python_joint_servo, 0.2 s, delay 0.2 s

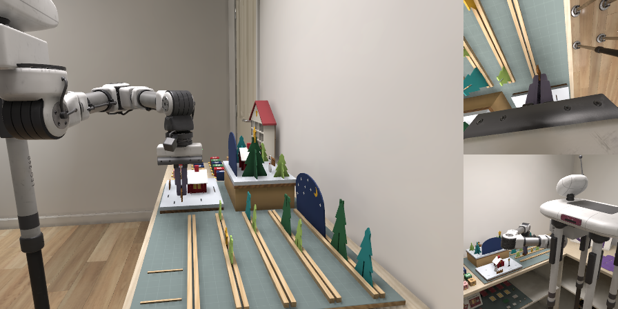R joints -79 96 88 140 84 86 29, 550 44 98, 0 -1 -100, -100 1 0, 2. Torso joints 640. Base. Camera 571 -772 334, 13 98 -17, 99 -14 -1
arm.servo_j([-1.370, 1.681, 1.539, 2.442, 1.474, 1.499, 0.510])
arm.gripper.move(0.002)
torso.move(0.640)
base.move(0.000, 0.000, 0.000)

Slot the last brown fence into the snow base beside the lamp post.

arm.servo_j([-1.696, 1.664, 1.500, 2.426, 1.460, 1.545, 0.847])
arm.gripper.move(0.000)
torso.move(0.642)
